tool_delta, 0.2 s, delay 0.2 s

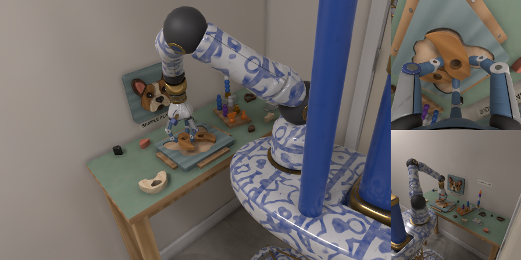R -108 563 879, 1 100 0, -76 1 65, 51, tips 0 -33 146, 32 17 147, -27 16 146. Base. Camera 622, -6 52 85, 99 12 0

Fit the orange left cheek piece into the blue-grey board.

R503500513500501501485t500506499i490493497m505498499
